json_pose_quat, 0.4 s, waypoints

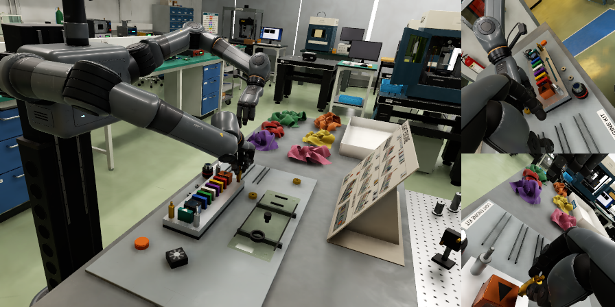R 530 166 86, 2 12 -99, 11 99 12, 6, tips 17 37 123, 25 61 125, 6 59 124, -14 43 57. L 467 319 188, 0 0 -100, -18 98 0, 14, tips 17 -25 124, 25 -67 124, 6 -44 75, -13 -40 66. Base. Camera 888 -691 545, -38 83 -40, 89 44 7
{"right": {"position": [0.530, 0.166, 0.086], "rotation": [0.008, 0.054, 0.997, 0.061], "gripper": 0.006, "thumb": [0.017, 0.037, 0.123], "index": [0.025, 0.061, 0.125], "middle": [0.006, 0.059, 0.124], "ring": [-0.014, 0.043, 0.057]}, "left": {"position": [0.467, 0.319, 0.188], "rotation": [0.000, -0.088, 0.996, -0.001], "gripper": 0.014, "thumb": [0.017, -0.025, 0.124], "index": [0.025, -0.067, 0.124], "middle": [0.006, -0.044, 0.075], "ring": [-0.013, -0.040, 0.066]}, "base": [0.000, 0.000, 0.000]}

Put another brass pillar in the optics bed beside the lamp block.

{"right": {"position": [0.529, 0.166, 0.073], "gripper": 0.000, "thumb": [0.017, 0.041, 0.122], "index": [0.025, 0.059, 0.124], "middle": [0.006, 0.058, 0.123], "ring": [-0.013, 0.043, 0.057]}}
